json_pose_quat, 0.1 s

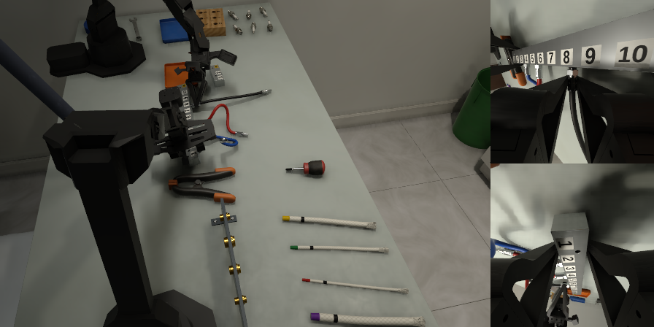R 212 -41 22, 22 38 -90, -98 12 -18, 30. L 269 127 27, -19 -64 -75, 24 71 -67, 10. Camera 151 -651 672, 20 62 -76, 95 -32 0
{"right": {"position": [0.212, -0.041, 0.022], "rotation": [0.215, -0.658, 0.719, 0.070], "gripper": 0.030}, "left": {"position": [0.269, 0.127, 0.027], "rotation": [0.045, -0.147, -0.922, 0.354], "gripper": 0.010}}

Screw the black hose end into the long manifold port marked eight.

{"right": {"gripper": 0.026}, "left": {"position": [0.269, 0.128, 0.027], "rotation": [0.045, -0.150, -0.902, 0.401], "gripper": 0.006}}
